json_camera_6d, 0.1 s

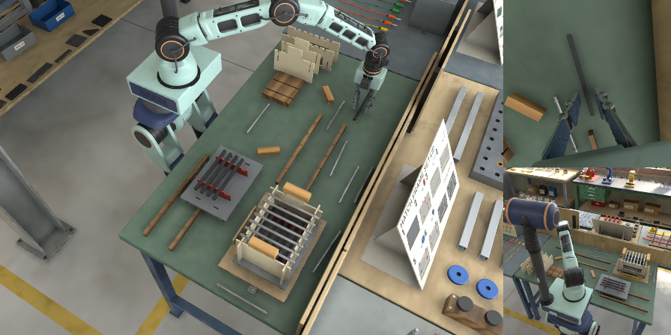R 420 -238 1631, 1 58 82, 86 41 -30, 32. Base. Camera 1231, 0 -58 -82
{"arm": {"position": [0.420, -0.238, 1.631], "rotation": [0.502, -0.708, 0.497, 0.865, 0.406, -0.296], "gripper": 0.032}, "base": [0.000, 0.000, 0.000]}

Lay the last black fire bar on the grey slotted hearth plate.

{"arm": {"position": [0.420, -0.233, 1.638], "rotation": [0.502, -0.708, 0.497, 0.865, 0.405, -0.296], "gripper": 0.032}, "base": [0.000, 0.000, 0.000]}
